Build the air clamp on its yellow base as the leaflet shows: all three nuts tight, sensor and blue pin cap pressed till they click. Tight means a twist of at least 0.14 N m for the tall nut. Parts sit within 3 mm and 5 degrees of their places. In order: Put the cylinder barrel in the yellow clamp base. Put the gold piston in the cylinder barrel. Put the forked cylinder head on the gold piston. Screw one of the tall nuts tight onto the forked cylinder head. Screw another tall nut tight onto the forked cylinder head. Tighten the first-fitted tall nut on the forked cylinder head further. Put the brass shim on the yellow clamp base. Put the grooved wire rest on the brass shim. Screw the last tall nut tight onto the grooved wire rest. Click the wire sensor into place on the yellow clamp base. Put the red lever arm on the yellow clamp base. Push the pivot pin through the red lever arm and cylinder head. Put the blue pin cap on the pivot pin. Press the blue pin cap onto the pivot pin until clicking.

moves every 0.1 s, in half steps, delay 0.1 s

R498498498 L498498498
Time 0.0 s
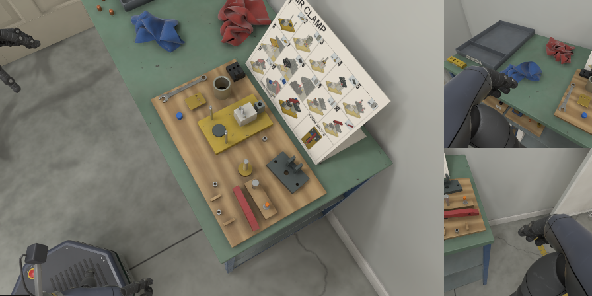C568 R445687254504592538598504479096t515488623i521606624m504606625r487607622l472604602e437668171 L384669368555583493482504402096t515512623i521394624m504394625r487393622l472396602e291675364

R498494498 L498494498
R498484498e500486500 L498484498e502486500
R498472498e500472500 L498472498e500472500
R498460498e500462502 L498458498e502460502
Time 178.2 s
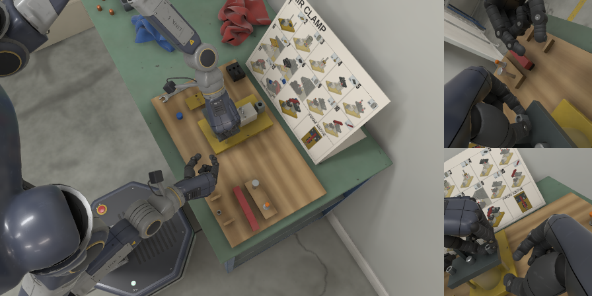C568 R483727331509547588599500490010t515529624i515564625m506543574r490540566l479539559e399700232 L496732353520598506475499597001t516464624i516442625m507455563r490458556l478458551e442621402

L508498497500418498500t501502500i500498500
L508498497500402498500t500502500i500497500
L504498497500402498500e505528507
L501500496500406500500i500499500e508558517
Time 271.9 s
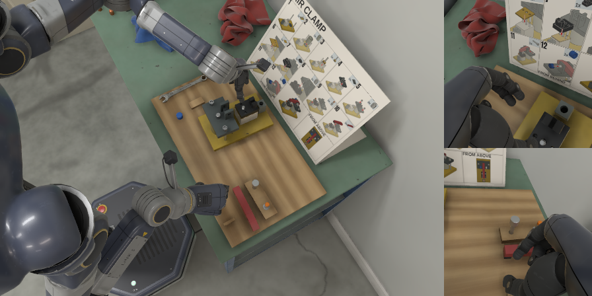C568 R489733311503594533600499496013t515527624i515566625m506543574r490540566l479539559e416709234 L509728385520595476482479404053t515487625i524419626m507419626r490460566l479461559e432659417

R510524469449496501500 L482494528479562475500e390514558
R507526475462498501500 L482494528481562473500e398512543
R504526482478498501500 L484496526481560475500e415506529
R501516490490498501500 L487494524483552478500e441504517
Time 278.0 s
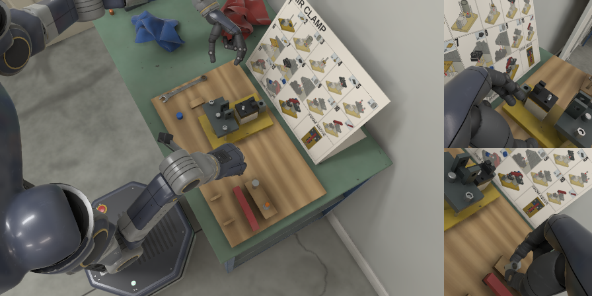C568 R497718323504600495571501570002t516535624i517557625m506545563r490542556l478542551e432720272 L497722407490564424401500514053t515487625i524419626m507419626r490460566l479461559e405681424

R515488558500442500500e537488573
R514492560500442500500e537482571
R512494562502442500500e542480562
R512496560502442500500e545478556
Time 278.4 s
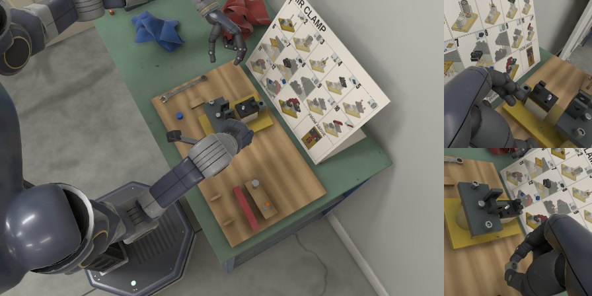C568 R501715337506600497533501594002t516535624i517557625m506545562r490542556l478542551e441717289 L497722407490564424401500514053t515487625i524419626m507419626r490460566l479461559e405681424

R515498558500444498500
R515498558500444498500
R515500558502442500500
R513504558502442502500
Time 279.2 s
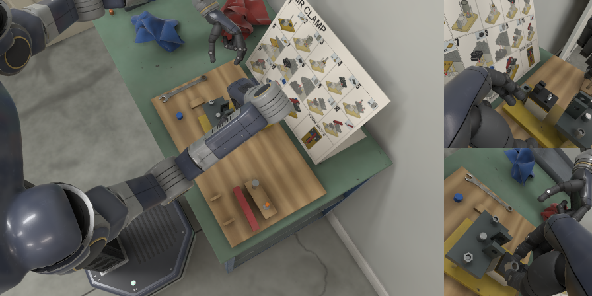C568 R508717364505600502446501584002t516535624i517557625m506545562r490542556l478542551e463703308 L497722407490564424401500514053t515487625i524419626m507419626r490460566l479461559e405681424

R510532546502444500500
R509544538502450500500
R507548525502464500500
R502544514502482498500
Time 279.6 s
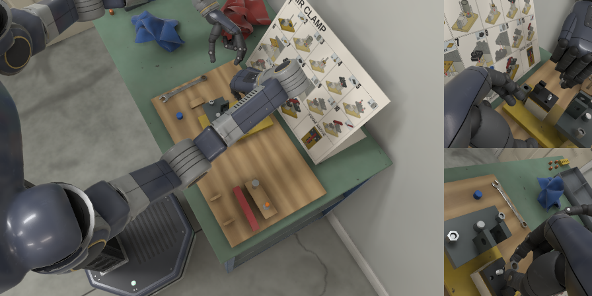C568 R510726374503600504417500556002t516535624i517557625m506545562r490542556l478542551e474691314 L497722407490564424401500514053t515487625i524419626m507419626r490460566l479461559e405681424

R499530506500492498500
R498512500
hold
hold
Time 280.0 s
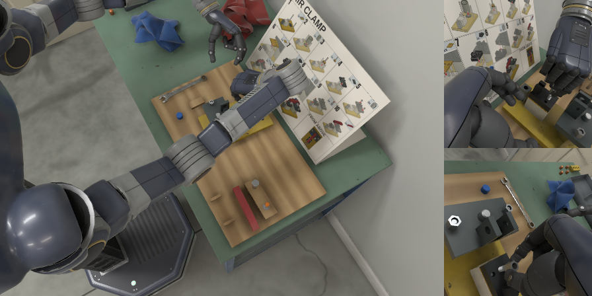C568 R511731376503600504414501551002t516535624i517557625m506545562r490542556l478542551e476687315 L497722407490564424401500514053t515487625i524419626m507419626r490460566l479461559e405681424

hold
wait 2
R497498496
hold
R499498496
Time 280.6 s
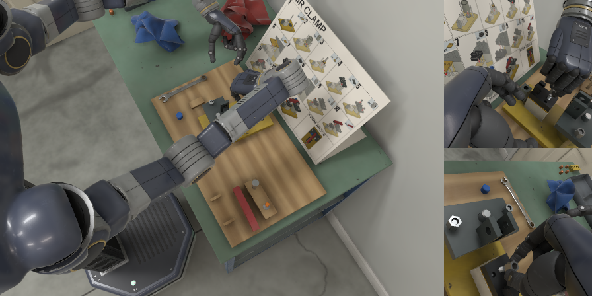C568 R510731376503600504414501551002t516535624i517557625m506545562r490542556l478542551e476688315 L497722407490564424401500514053t515487625i524419626m507419626r490460566l479461559e405681424

hold
Rt504516495r500501500
hold
R499506496502500500500
R497512496
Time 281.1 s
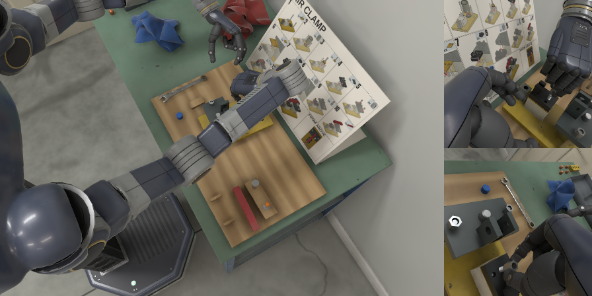C568 R510731376503600505414500551002t517535624i517557625m506545562r490543556l478542551e476688315 L497722407490564424401500514053t515487625i524419626m507419626r490460566l479461559e405681424

R496514497
R498510498
R498508498
R499508496t501515494
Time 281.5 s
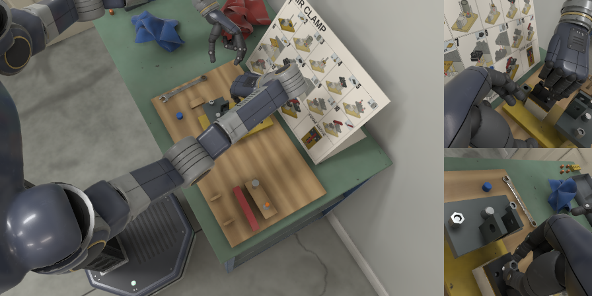C568 R510734376503600505414500551002t518535624i517557625m506545562r490543556l478542551e476688314 L497722407490564424401500514053t515487625i524419626m507419626r490460566l479461559e405681424

R499504496
hold
hold
R499500496500540498500
R499500496500580498500e437570476
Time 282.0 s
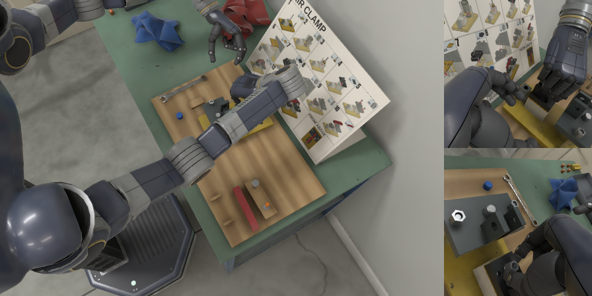C568 R510735376503600505414500551002t517535624i517557625m506545562r490543556l478542551e476689314 L497722407490564424401500514053t515487625i524419626m507419626r490460566l479461559e405681424

R499498496502596500500
R498500498500602500500
R498500498500606500500
R498500498500606500500
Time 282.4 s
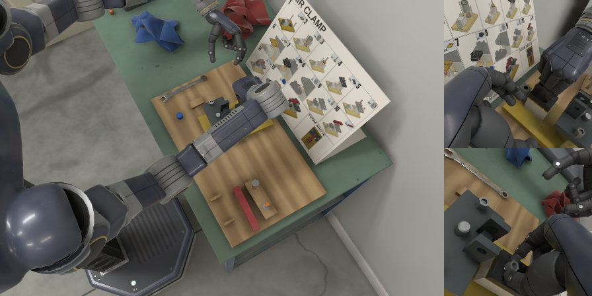C568 R511735376506600502466501594002t517535624i517557625m506545562r490543556l478542551e460704308 L497722407490564424401500514053t515487625i524419626m507419626r490460566l479461559e405681424

R498498498502574500500
R498498498502530498500
hold
hold
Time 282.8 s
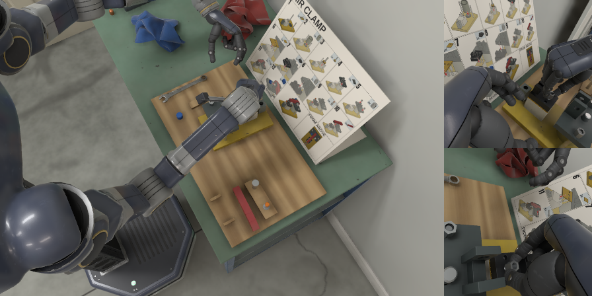C568 R511735376506600499518500598002t516535624i517557625m506545562r490543556l478542551e450710303 L497722407490564424401500514053t515487625i524419626m507419626r490460566l479461559e405681424

Rt501510497i501489496
Rt500502499i500498499
Rt500499500i500501500
Rt500498500i500502500
Rt500497500i500503500
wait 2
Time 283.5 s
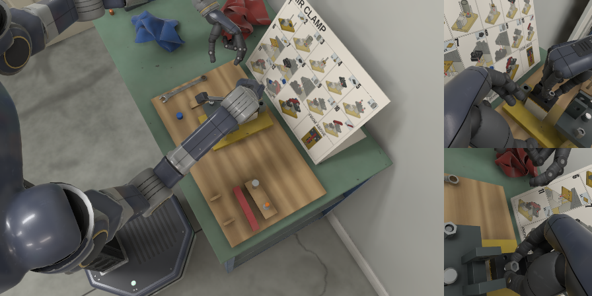C568 R511735376507600499518500598006t516531624i517560625m506545562r490543556l478542551e450710303 L497722407490564424401500514053t515487625i524419626m507419626r490460566l479461559e405681424

Ri499503500m500499505r500499502l500499501
Rm500499504r500498506l501498505
Rt499500501m500499507r500499504l500499504
Rm500500503r500499503l500499503
Rm500498505r500500502l500500502
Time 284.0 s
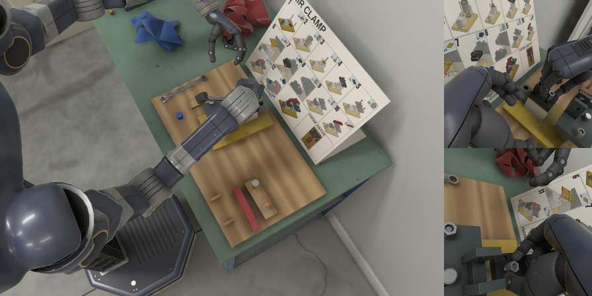C568 R511735376507600499518500598009t516530624i516564625m507544567r490541561l478540555e450710303 L497722407490564424401500514053t515487625i524419626m507419626r490460566l479461559e405681424

Rm500499504
R499498496500488500500r500500502l501500502
R497500496500444500500m500500502r500500502e532482520
R497500494500406498500m500501502r500500502l500500502
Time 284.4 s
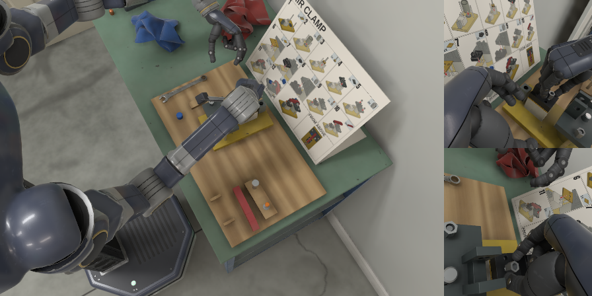C568 R510735376507600499515500599008t515530625i516564625m507543572r490541563l478540557e451710303 L497722407490564424401500514053t515487625i524419626m507419626r490460566l479461559e405681424

R501498494500394500500r500500502l500500502
R501496494500396500500
R501496494502400500500r500499501
R501496494502410502500r500499501
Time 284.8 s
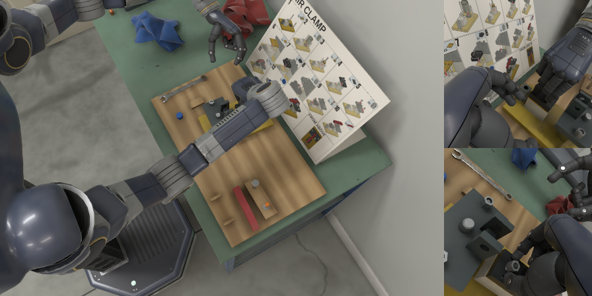C568 R510735375506600504443500582008t515530625i516564625m507544574r490541565l478539559e466700310 L497722407490564424401500514053t515487625i524419626m507419626r490460566l479461559e405681424

R499496494500446502500
R499498496500482500500
hold
R499498496
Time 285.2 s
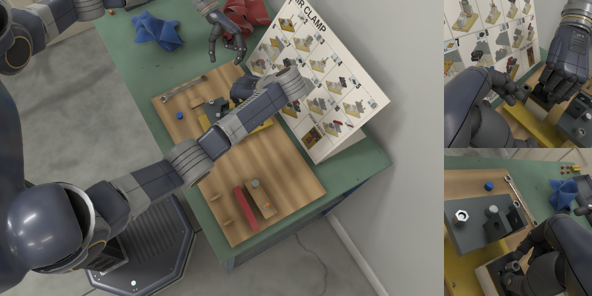C568 R510735375503600506413500550008t515530625i516564625m507544574r490540566l478539559e476689314 L497722407490564424401500514053t515487625i524419626m507419626r490460566l479461559e405681424

Rt500505500i500496500
R498498498500502500500t500506500i500495500
R498500500500504500500t500506500i500495500
R498500500t500506500i500499500
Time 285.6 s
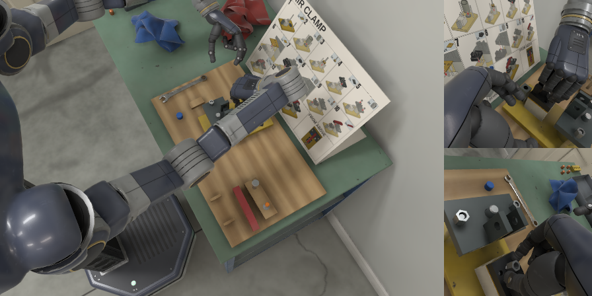C568 R510735375503600506414500551004t515534625i516562626m507544574r490540566l478539559e476689314 L497722407490564424401500514053t515487625i524419626m507419626r490460566l479461559e405681424

R498498498500508500500t500504499i500496499
R498498498500540500500t501510496i502490497m500500498r500501498l501500499
R496500499500574500500t501515494i503484494m500500497r500500497l501500497
R496500497500594498500t501516494i503484494m500500497e425570474
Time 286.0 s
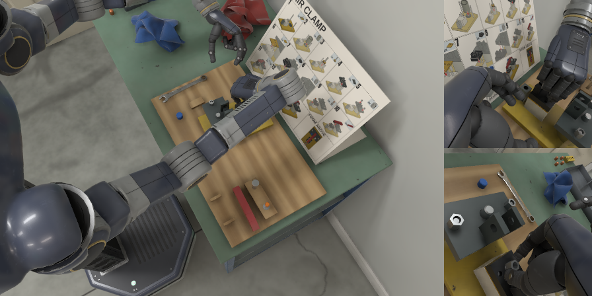C568 R510735375504600505422500563001t515536625i516560626m507544574r490540566l478540559e473693312 L497722407489564424401500514053t515487625i524419626m507419626r490460566l479461559e405681424

R498500498500602498500t502517494m500500497r500500497
R498500498500606500500m500500497r500500497l501500498
R498500500502602500500t504517494m500500497l501501498
R500498498502568500500m500500497r500500497l500500498
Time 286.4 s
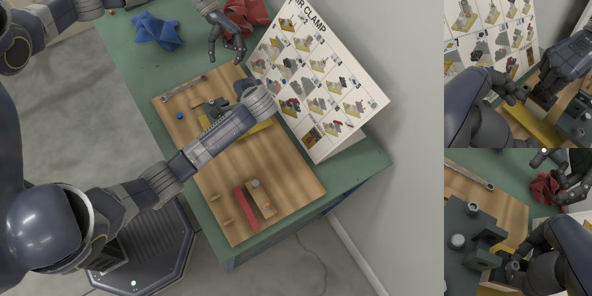C568 R510735375507600501487500599000t513536624i517558625m507544570r490540562l479540556e455708306 L497722407490564424401500514053t515487625i524419626m507419626r490460566l479461559e405681424

R500498498500526500500m500500497l500500498
R500498498500506500500
Rm500500497r500501497l500501498
R498498498t503514495i501488496r500501498l500500498
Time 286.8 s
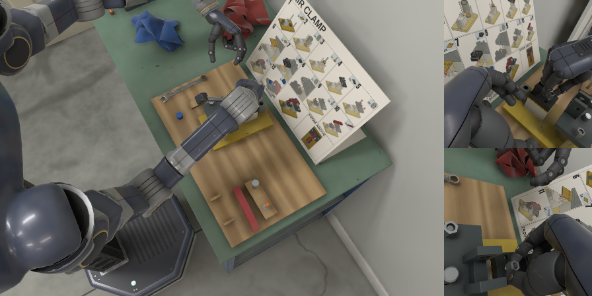C568 R510735375507600499518500598000t514536624i517558625m507544566r490540559l479540554e450711303 L497722407490564424401500514053t515487625i524419626m507419626r490460566l479461559e405681424

R498498498500498500500t501506498i500495498m500500499r500500499l500500499
R498498498500492500500t500499500i500501500m500500502r500499502l500499501
R498498498500460500500t500498500i500502500
R498498498498422500500t500497500i500503500
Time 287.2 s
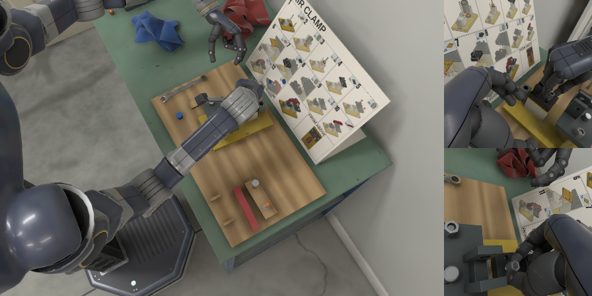C568 R510735375507600499516499599002t514535624i516559625m507544565r490540558l478540552e450711303 L497722407490564424401500514053t515487625i524419626m507419626r490460566l479461559e405681424

R501500496500400500500t500497500i500503500e570452535
R503498496502396500500
R501496496502398500500i500501500
R499496494500402500500t501498500m500500502r500500502l500500503
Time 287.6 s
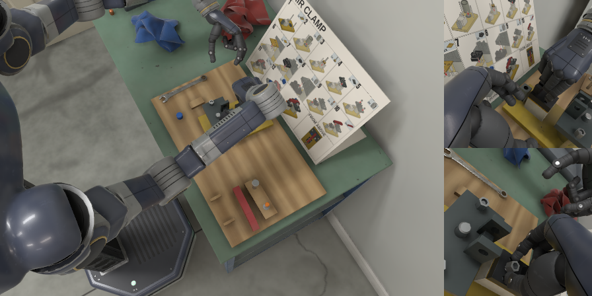C568 R510735376506600504449500586007t514531625i516563625m507544567r490540559l478539553e464701309 L497722407490564424401500514053t515487625i524419626m507419626r490460566l479461559e405681424

R499496494500430500500i499500500
R499498494500472500500t501499500r500501504
Rm500500502r500501504l501500502
R499498496500500500500
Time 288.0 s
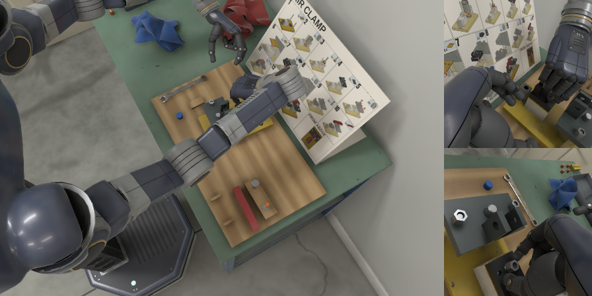C568 R510735375504600506414500551009t515530625i516563625m507544568r490540562l478539556e475689314 L497722407490564424401500514053t515487625i524419626m507419626r490460566l479461559e405681424

Rm499500502r500500502l501500502
Rt500502500m499500505r500500502l500500502
R498500498t500506500i500495500l500500502
R498500500500504500500
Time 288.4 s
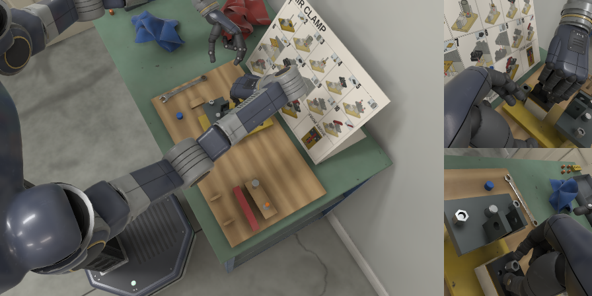C568 R510735375504600506414500550008t515530625i515563625m506544571r490540565l479539558e476689314 L497722407490564424401500514053t515487625i524419626m507419626r490460566l479461559e405681424

Rt500505500m500500501
Ri500500499
R498500498502524500500t500506498i501494498m500500499r500500499
R498500498502560500500t501512496i502488496m500500497r500500497l500500497
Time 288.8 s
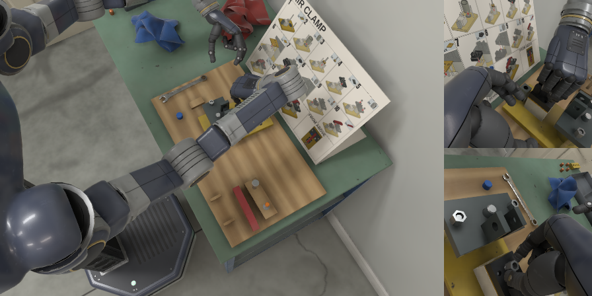C568 R510735376504600506415500552003t515534625i516560626m506544574r490540566l479539559e475689314 L497722407490564424401500514053t515487625i524419626m507419626r490460566l479461559e405681424

R496500497500584500500t502516494i503484495l501500497
R496500497500598500500m500500497r500500497
R498500498500604500500m500500497r500500497l501501498e421556474
R498500498500606500500m500500497l500500498
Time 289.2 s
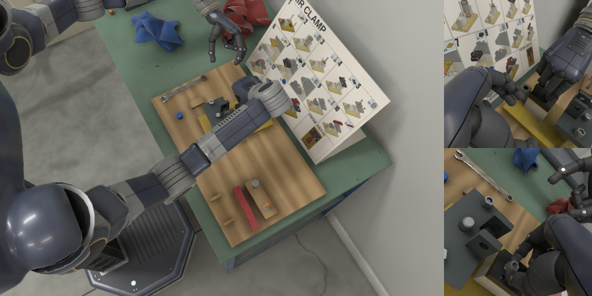C568 R510735376506600503458500591000t514536624i517558625m506544572r490540563l479539557e462703308 L497722407490564424401500514053t515487625i524419626m507419626r490460566l479461559e405681424

R498498498500588500500m500500497r500500497l500500498
R498498498500546498500m500500497r500500497l500500498
R498498498500514498500
Rt504515495m500500497r500501497l500501498
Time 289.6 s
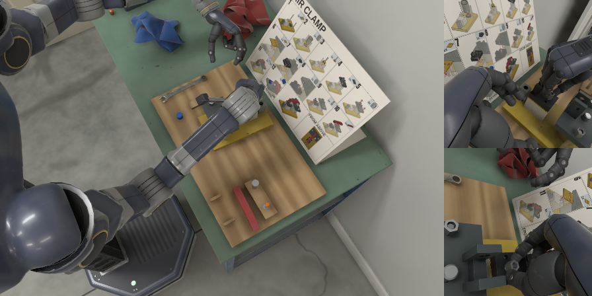C568 R511735375507600499517500598000t514536624i517558625m506544568r491540560l479540554e450710303 L497722407490564424401500514053t515487625i524419626m507419626r490460566l479461559e405681424

hold
R498498498500498500500t502509497i501491497r500500499
R496498497500496500500t500502500i500498500m500500501r500499501l500499501
R496500497500480500500t499499500i500501500m500500502
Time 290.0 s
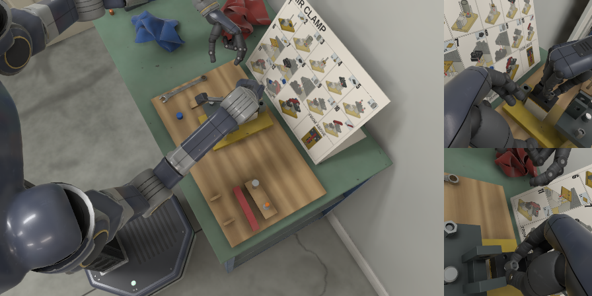C568 R511735375507600499518499598001t515536624i517558625m506544565r491541557l479541552e450711303 L497722407490564424401500514053t515487625i524419626m507419626r490460566l479461559e405681424

R496500497500440500500t500498500i500502500r500500501
R499500496500408500500t500497499i500503499
R503498496500398500500i500503500
R503498496500398500500t500498500
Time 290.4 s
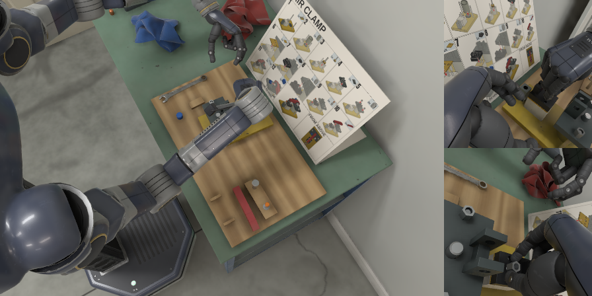C568 R510735375507600502477500597005t514533624i517561625m506544567r491540559l478540553e458707306 L497722407490564424401500514053t515487625i524419626m507419626r490460566l479461559e405681424

R503496496500402502500i500501500
R501496496500414502500t500499500i499500500m500500502r500500502l500500502
R499496494502448500500i499500500r499500504l501499502
Rt501499500m500500502r500499504l501499503
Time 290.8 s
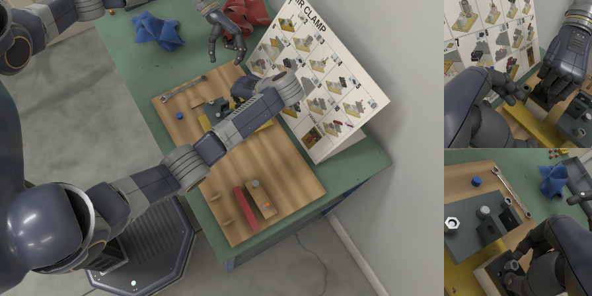C568 R511735376504600506418500557008t514531624i517563625m506544567r491540559l478539554e475691313 L497722407490564424401500514053t515487625i524419626m507419626r490460566l479461559e405681424

Ri499500500m500500502r500500502l501499503
Rm500500502r500500502l500500502
Rt500503500i500495500m500500505r499501503l500501503
R498500498500502500500t500504500
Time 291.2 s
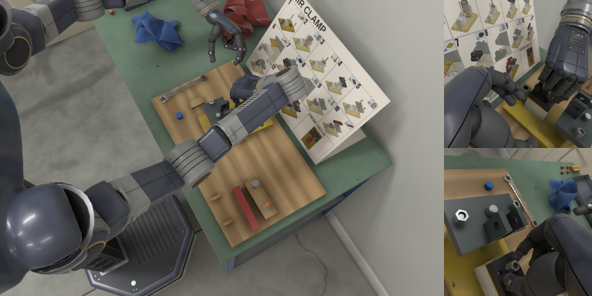C568 R510735375503600507414499551009t515530624i515563626m506544570r491540563l479538557e476689313 L497722407490564424401500514053t515487625i524419626m507419626r490460566l479461559e405681424

R500500498500504500500t500504500i501494500m500500503r500500502
Rt500504500i500499499
R499498496500508500500t500504500i500500499
R498498498500540500500t500502500e469534492
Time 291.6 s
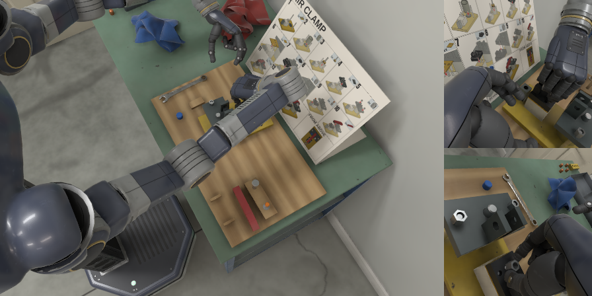C568 R510735376503600506415499552003t515534624i516560626m506544574r490540566l479539560e476690313 L497722407490564424401500514053t515487625i524419626m507419626r490460566l479461559e405681424

R498500500500574500500t501504499i501491498
R496500497500594500500t501510496i502485496m500500497r500500497l500500497
R497500496500602498500t502515494i503482494
R497500496500604500500m500500497r500500497l501500497
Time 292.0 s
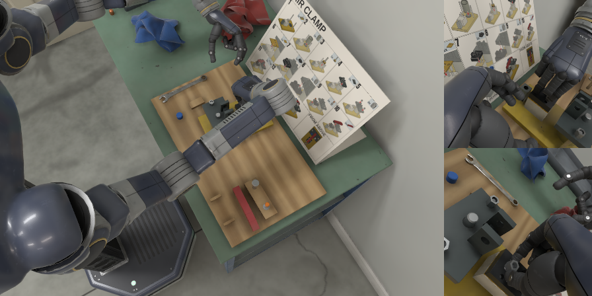C568 R510735376506600504449500586002t515535624i516559625m506544574r490540565l479539559e465701309 L497722407489564424401500514053t515487625i524419626m507419626r490460566l479461559e405681424

R498500498500602500500m500500497r500500497l501501498
R498498498500570500500m500500497r500500497l501501498
Rm500500497l500500498
R498498498500504498500t503514495m500500497r500500497l500500498
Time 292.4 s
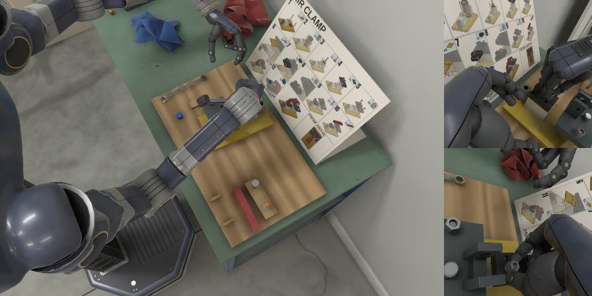C568 R510735375507600500516499599001t514536624i516558625m506544569r490540561l479540555e451711303 L497722407490564424401500514053t515487625i524419626m507419626r490460566l479461559e405681424

Re495498507
Rm500500497r500501497l500500498
R496498497
Rt503512496i502486495m500500498
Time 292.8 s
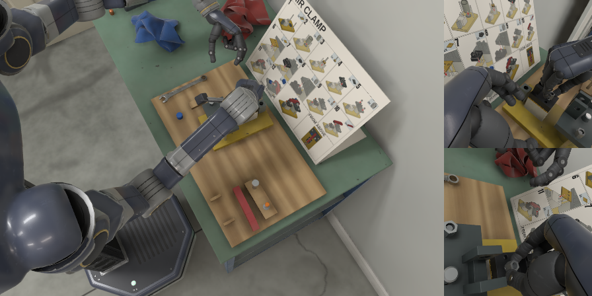C568 R511735375508600500518499598001t515535624i516558625m507544566r490540559l479540553e450711303 L497722407490564424401500514053t515487625i524419626m507419626r490460566l479461559e405681424

R496498497500498500500t501505498i501494498m500500501r500500501
R496498497500494502500t500499500i500501500r500499501l500500501
R497498496498460502500t500498500i500502500
R499498496498420500500t500497500i499503500
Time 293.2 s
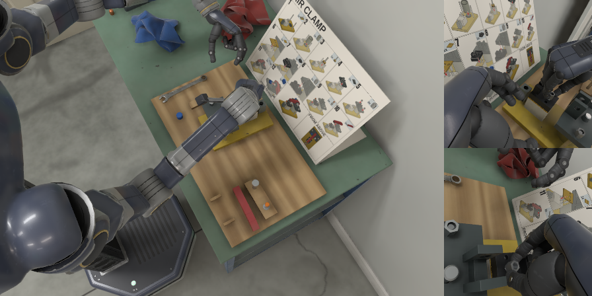C568 R510735375507600499512500599003t514534624i516560626m507544566r491540558l479540553e450711303 L497722407490564424401500514053t515487625i524419626m507419626r490460566l479461559e405681424

R501498496500400500500i500502500
R503498496502396500500i500502500
R503498496502400500500
R501498496500406500500
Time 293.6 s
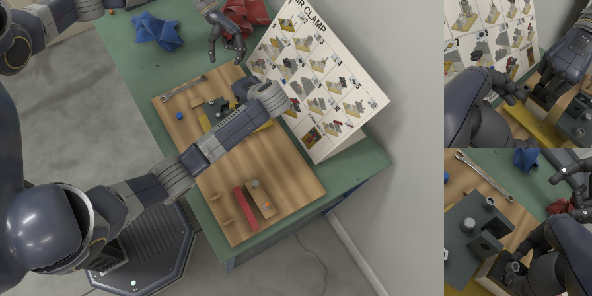C568 R510735376506600504441500581007t514532624i516562626m507544566r491540559l478540553e464702308 L497722407490564424401500514053t515487625i524419626m507419626r490460566l479461559e405681424

R501496496500430502500m500500502r500500502l500500502
R499496494500468502500t500499501i499501500r499501505l501498503
Rt501499501m500500502
Rm500500502r500500504l501499503
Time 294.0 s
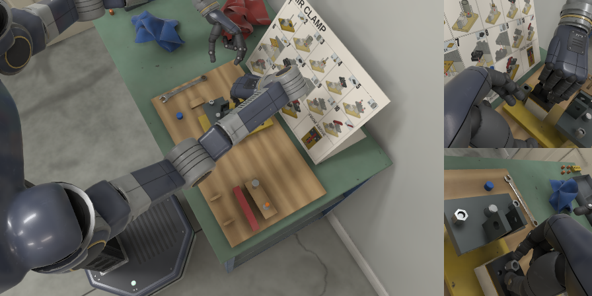C568 R510735375503600506413499550008t514531624i516563626m507544568r490540562l479539556e476689313 L497722407490564424401500514053t515487625i524419626m507419626r490460566l479461559e405681424

R498498498m500500502r500500502
Rt500506500i500494500m499499506r500500503l500501503
R500500498502504498500i501494500
Rt500506500i501494500
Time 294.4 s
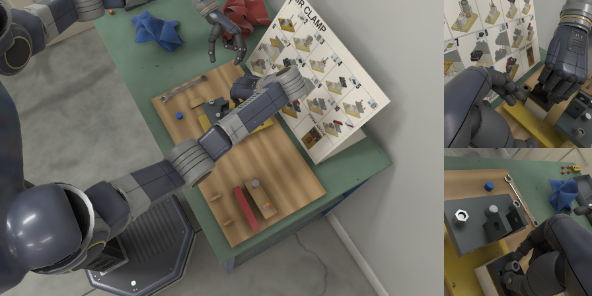C568 R510735375503600506414500551005t515533625i515561626m506543572r490540565l479539559e476689313 L497722407490564424401500514053t515487625i524419626m507419626r490460566l479461559e405681424

R498498498500502500500t500505500i500498500
R498498498500522500500t501504498i501493498
R498500498500558500500t501511496i502488496m500500497r500500497l500500498
R496500497500586500500t502516494i503482493l501500497e433568475
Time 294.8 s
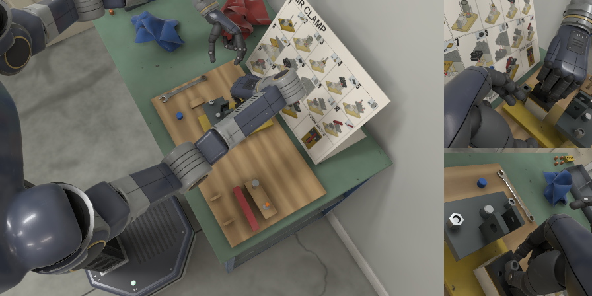C568 R510735376504600506422500563001t515535625i516559626m506543574r490540566l479539560e474692312 L497722407490564424401500514053t515487625i524419626m507419626r490460566l479461559e405681424

R496500497500600500500t502517494m501500497r500500497
R496500497500604500500m501500497r500500497l501501497
R496500497500604500500m500500497r500500497
R498498498500588500500m500500497l500500498
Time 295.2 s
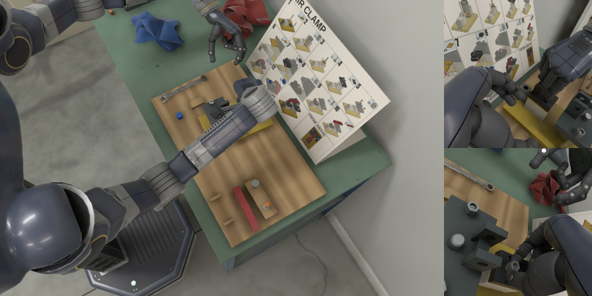C568 R510735375507600501487500599000t514536624i516558626m507543570r490540562l479540556e458706306 L497722407490564424401500514053t515487625i524419626m507419626r490460566l479461559e405681424

R498498498500548500500m500500497r500500497l500500498
hold
R498498498500500498500t504516494m500500497r500501497l500501498
hold
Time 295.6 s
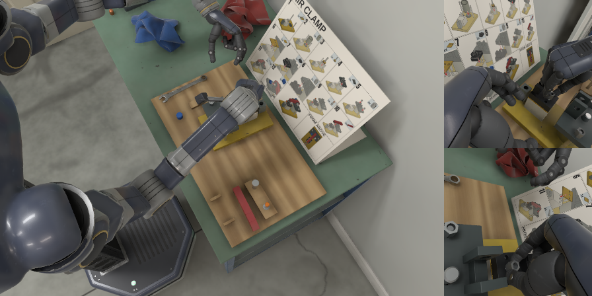C568 R510735375507600499518500598000t514536624i516558626m507544567r490540559l479540553e450711302 L497722407490564424401500514053t515487625i524419626m507419626r490460566l479461559e405681424

Rm500500497r500501498l500501498
Rt502510497i502490497m500500499r500500499l500500499
R498498498500498500500t500502500i500498500m500500501r500500501l500500501
R498498498500480500500t500499500i500501500
R499500496500440500500t500498500i500502500r500500501e537478523
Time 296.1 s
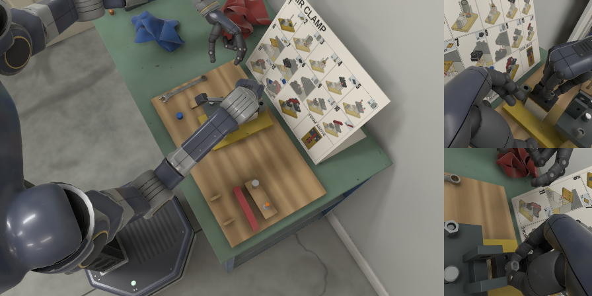C568 R510735375508600499515500599002t514535625i516559626m507544565r490541558l478541552e450711302 L497722407490564424401500514053t515487625i524419626m507419626r490460566l479461559e405681424

R499500496500408502500t500497499i500503499
R501498496500396502500t500496500i499504500
R503498496500398500500t500496500i499503500
R503496496502404500500m500500501l500499500
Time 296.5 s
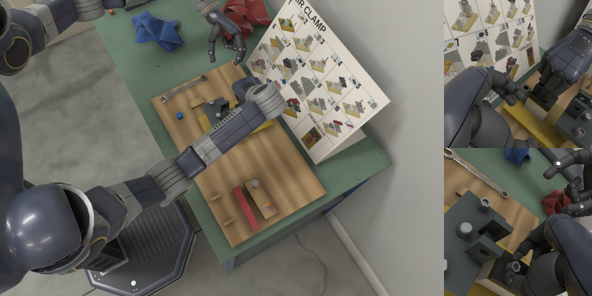C568 R510735376506600503449500586007t514531624i515563626m507544566r490541559l478541553e462703308 L497722407490564424401500514053t515487625i524419626m507419626r490460566l479461559e405681424

R501496496502414500500t500499500m500500502r500500502l501498503
R499496494500448500500m500501504
R499498494500482500500t501501500m500501504r500499506l501499503
Rm499501504
